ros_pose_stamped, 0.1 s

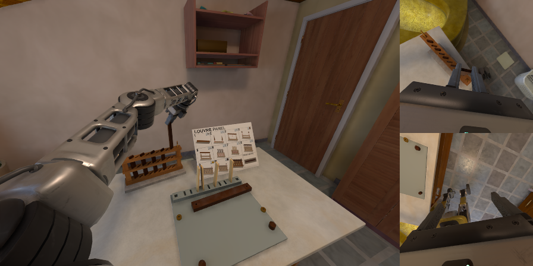R 320 -220 411, 0 0 -100, 0 -100 0, 110. L 530 604 340, -13 61 -78, 98 19 -2, 24. Base. Head 39 25. Camera 112 58 583, 70 57 -42, 63 -78 0
right_pose: {position: {x: 0.3202, y: -0.2201, z: 0.4112}, orientation: {x: -1.000, y: 0.000, z: 0.000, w: 0.001}}
right_gripper: {position: 0.1100}
left_pose: {position: {x: 0.5299, y: 0.6043, z: 0.3397}, orientation: {x: -0.605, y: -0.725, z: -0.203, w: 0.259}}
left_gripper: {position: 0.0235}
base: {forward: 0.0000, left: 0.0000, turn_left: 0.000}
head: {pan: 0.681, tilt: 0.435}

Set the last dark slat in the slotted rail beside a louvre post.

right_pose: {position: {x: 0.3201, y: -0.2199, z: 0.4113}, orientation: {x: -1.000, y: 0.000, z: 0.000, w: 0.001}}
left_pose: {position: {x: 0.5298, y: 0.6045, z: 0.3225}, orientation: {x: -0.605, y: -0.725, z: -0.203, w: 0.259}}
left_gripper: {position: 0.0167}
